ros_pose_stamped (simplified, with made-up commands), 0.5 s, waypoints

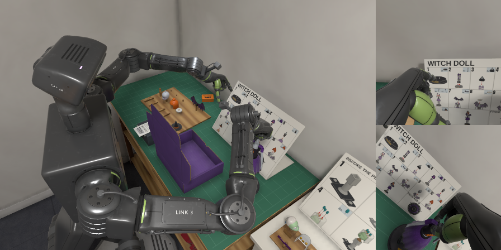R 589 -24 279, 4 -2 -100, 94 34 3, 0, tips 15 36 125, 16 58 126, 6 43 75, -10 40 66, -21 39 60. L 625 294 269, 27 -42 -87, -82 -57 2, 72, tips 15 12 123, 15 -106 124, 7 -44 74, -10 -40 66, -22 -39 59. Base. Camera 142 -552 954, 24 70 -68, 94 -33 -1
right_pose: {position: {x: 0.5892, y: -0.0239, z: 0.2789}, orientation: {x: 0.575, y: 0.818, z: 0.005, w: 0.023}}
right_gripper: {position: 0.0000}
right_thumb: {thumb_x: 0.0149, thumb_y: 0.0358, thumb_z: 0.1247}
right_index: {index_x: 0.0157, index_y: 0.0576, index_z: 0.1260}
right_middle: {middle_x: 0.0064, middle_y: 0.0434, middle_z: 0.0748}
right_ring: {ring_x: -0.0100, ring_y: 0.0402, ring_z: 0.0665}
right_little: {little_x: -0.0209, little_y: 0.0386, little_z: 0.0596}
left_pose: {position: {x: 0.6247, y: 0.2943, z: 0.2691}, orientation: {x: 0.858, y: -0.444, z: 0.225, w: 0.127}}
left_gripper: {position: 0.0720}
left_thumb: {thumb_x: 0.0154, thumb_y: 0.0122, thumb_z: 0.1229}
left_index: {index_x: 0.0151, index_y: -0.1059, index_z: 0.1236}
left_middle: {middle_x: 0.0066, middle_y: -0.0439, middle_z: 0.0738}
left_ring: {ring_x: -0.0099, ring_y: -0.0402, ring_z: 0.0660}
left_little: {little_x: -0.0216, little_y: -0.0394, little_z: 0.0595}
base: {forward: 0.0000, left: 0.0000, turn_left: 0.000}

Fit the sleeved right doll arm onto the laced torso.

right_pose: {position: {x: 0.5893, y: -0.0240, z: 0.2880}, orientation: {x: 0.575, y: 0.818, z: 0.005, w: 0.023}}
right_gripper: {position: 0.0099}
right_thumb: {thumb_x: 0.0147, thumb_y: 0.0290, thumb_z: 0.1242}
right_index: {index_x: 0.0149, index_y: 0.0650, index_z: 0.1252}
right_middle: {middle_x: 0.0064, middle_y: 0.0433, middle_z: 0.0750}
right_ring: {ring_x: -0.0100, ring_y: 0.0403, ring_z: 0.0668}
right_little: {little_x: -0.0206, little_y: 0.0386, little_z: 0.0595}
left_pose: {position: {x: 0.6225, y: 0.3065, z: 0.2626}, orientation: {x: 0.855, y: -0.453, z: 0.219, w: 0.123}}
left_gripper: {position: 0.0515}
left_thumb: {thumb_x: 0.0154, thumb_y: -0.0046, thumb_z: 0.1248}
left_index: {index_x: 0.0151, index_y: -0.0944, index_z: 0.1256}
left_middle: {middle_x: 0.0066, middle_y: -0.0432, middle_z: 0.0729}
left_ring: {ring_x: -0.0100, ring_y: -0.0399, ring_z: 0.0653}
left_little: {little_x: -0.0214, little_y: -0.0395, little_z: 0.0595}
base: {forward: 0.0000, left: 0.0002, turn_left: 0.000}
